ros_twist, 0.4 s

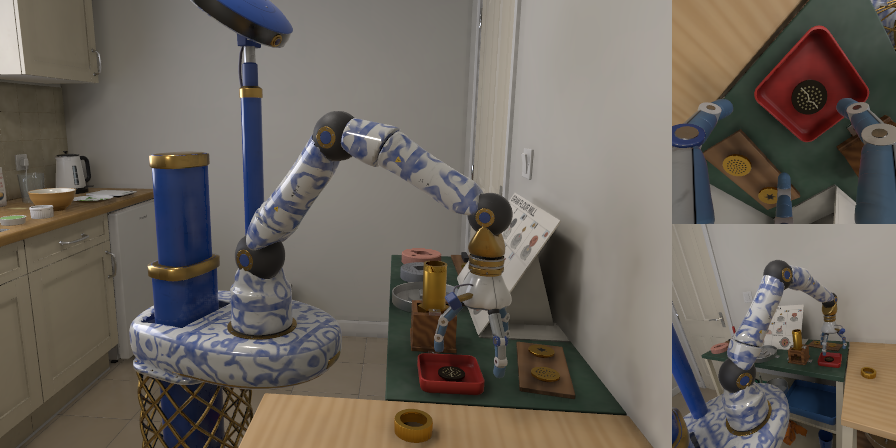R 562 -37 57, -1 0 -100, -59 80 0, 128, tips 0 -71 147, 63 36 147, -63 36 147. Base. Camera 716 -934 468, -44 88 -20, 89 45 0

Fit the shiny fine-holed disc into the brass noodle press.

twist: {linear: {x: 0.196, y: 0.083, z: 0.006}, angular: {x: 0.00, y: 0.00, z: 0.00}}
gripper: {position: 0.101}
thumb: {thumb_x: 0.000, thumb_y: 0.017, thumb_z: 0.000}
index: {index_x: -0.030, index_y: -0.018, index_z: 0.000}
middle: {middle_x: 0.029, middle_y: -0.017, middle_z: 0.000}
cmd_vel: {linear: {x: 0.000, y: 0.000}, angular: {z: 0.000}}
